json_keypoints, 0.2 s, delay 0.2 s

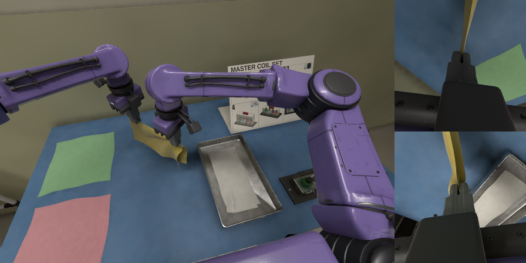R 442 -11 188, -1 0 -100, 71 -70 0, 2. L 569 117 187, 0 0 -100, -71 71 0, 2. Base. Head -12 50. Camera 127 -14 602, 63 -14 -77, -21 -98 0
{"right": {"points": [442.4, -10.7, 307.5, 434.0, -3.1, 187.5, 449.5, -18.5, 187.5]}, "left": {"points": [569.1, 117.1, 306.9, 561.1, 124.4, 186.8, 576.6, 109.0, 186.9]}, "base": [0.0, 0.0, 0.000], "head": [-0.211, 0.873]}

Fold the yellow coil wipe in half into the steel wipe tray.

{"right": {"points": [441.5, -14.1, 307.6, 433.9, -6.9, 187.6, 448.1, -21.0, 187.5]}, "left": {"points": [568.5, 114.2, 307.6, 561.3, 121.2, 187.6, 575.5, 107.1, 187.6]}, "base": [-12.3, 1.0, -0.179]}
